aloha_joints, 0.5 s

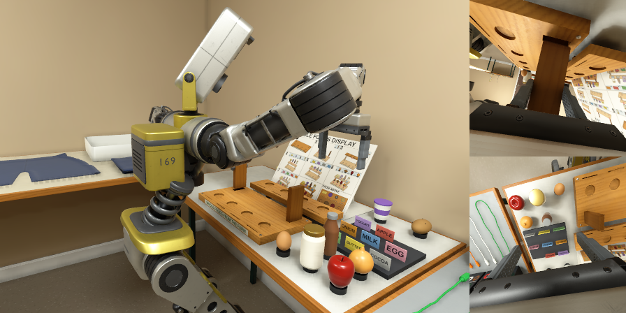R joints 6 114 17 117 -57 98 -148, 303 -354 284, 0 0 -100, 0 100 0, 110. L joints 99 81 -116 119 -34 49 95, 342 175 127, 0 -87 -50, 100 0 0, 55. Torso joints 337. Base. Camera -331 -823 462, 53 81 -24, 84 -54 3
[1.727, 1.419, -2.027, 2.085, -0.590, 0.849, 1.656, 0.50, 0.112, 1.996, 0.301, 2.050, -0.998, 1.716, -2.578, 1.00, 0.337, 0.000, 0.000, 0.000]

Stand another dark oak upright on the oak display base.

[1.710, 1.420, -2.032, 2.073, -0.577, 0.856, 1.632, 0.41, 0.112, 1.995, 0.301, 2.051, -0.998, 1.716, -2.578, 1.00, 0.337, 0.000, 0.000, 0.000]
